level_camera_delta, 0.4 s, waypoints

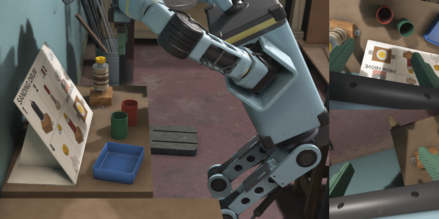R -15 645 1947, 0 100 0, -1 0 -100, 110. L -104 643 1623, 0 100 0, 0 0 -100, 96. Camera 929, 2 47 88, 100 -4 0

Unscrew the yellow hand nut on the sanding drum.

R500500501500500500500 L450516590500496499480
